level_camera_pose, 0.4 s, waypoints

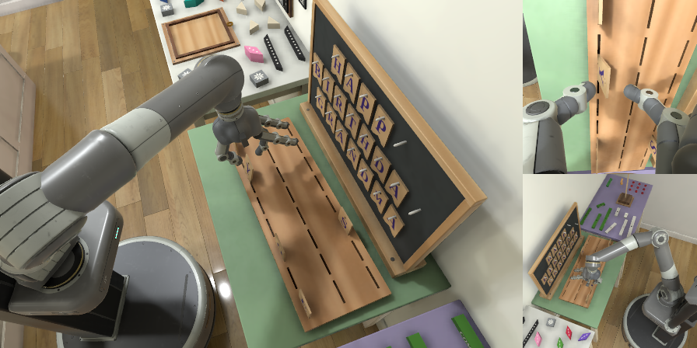R -96 728 518, 10 99 3, 92 -10 37, 38, tips 0 -32 176, 30 124 157, 0 30 178, -30 123 159. Base. Camera 851, -7 85 53, 100 8 0
R476682379510599503592490537038t500500500i500500500m500500500r500500500 B500500500

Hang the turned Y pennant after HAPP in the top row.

R474680379520598500580484558039t500499500r500503498 B500500499
